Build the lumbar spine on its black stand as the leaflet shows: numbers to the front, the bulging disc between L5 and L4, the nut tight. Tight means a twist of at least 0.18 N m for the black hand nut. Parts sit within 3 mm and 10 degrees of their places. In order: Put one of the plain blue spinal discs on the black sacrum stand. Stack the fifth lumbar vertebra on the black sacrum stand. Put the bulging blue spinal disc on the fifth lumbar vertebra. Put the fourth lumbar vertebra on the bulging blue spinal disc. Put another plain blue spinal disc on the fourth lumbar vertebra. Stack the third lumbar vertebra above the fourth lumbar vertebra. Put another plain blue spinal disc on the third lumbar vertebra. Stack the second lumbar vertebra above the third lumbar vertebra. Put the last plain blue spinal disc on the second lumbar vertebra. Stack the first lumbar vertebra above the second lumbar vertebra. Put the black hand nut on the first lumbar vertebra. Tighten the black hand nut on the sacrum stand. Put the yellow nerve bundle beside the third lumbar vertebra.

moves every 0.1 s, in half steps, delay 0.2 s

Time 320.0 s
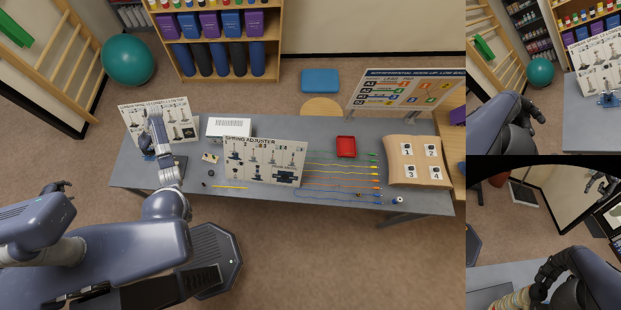C566 R361757372500600500421501439022t515527624i524565626m506564625r490541565l479540559e399728323 L271741318520595524530517406030t515484624i515422625m507457574r490460566l479461559e267696202

R502500498500594500500t502511497r500500497
R502500498500604500500t503512497i499493498m500495498l501501498
R502500498500606500500t503514496i499492498m500494498r500500497l500500498
R502500498500606500500t504516496l500500498
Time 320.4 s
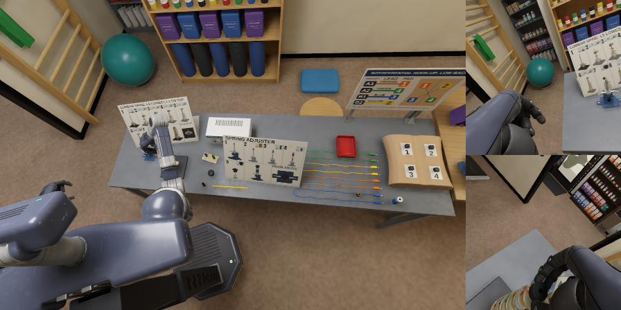C566 R361757372501600500400501494020t514528624i524564625m506563625r490540561l479540556e400736312 L271741318520595524529517406030t515484624i515422625m507457574r490460566l479461559e267696202

R502500498500608500500t504517495i498491497m500493497r500501497l500500498
R499500496500608500500l500501498
R499500496502606500500r499501498e494508452
R500500498502606500500
